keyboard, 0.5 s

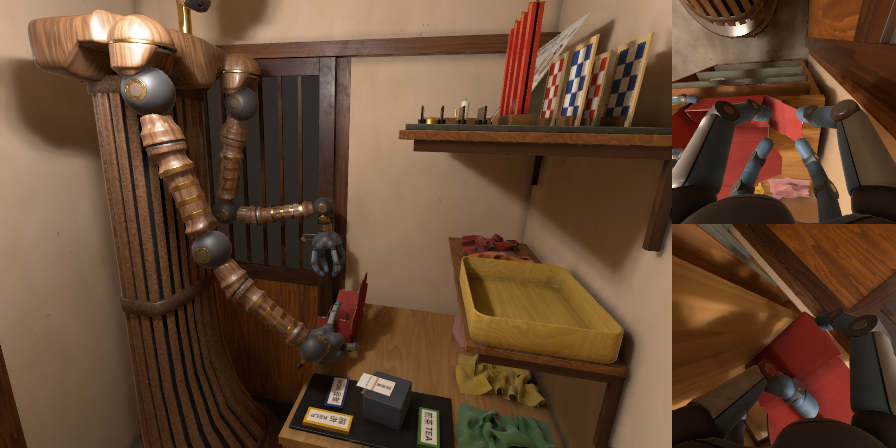R 6 773 1170, 23 48 85, 12 -88 47, 82, tips 0 38 117, 71 1 181, 0 140 160, -76 1 183. L -15 612 1465, 13 99 -9, -44 14 89, 56, tips 0 38 179, 38 0 179, 0 -38 179, -39 0 179. Base. Camera 1624, 0 26 96, 100 -2 0

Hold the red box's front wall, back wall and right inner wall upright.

R> s21 L> d34 f9 w1 k4 q4 l5 x1
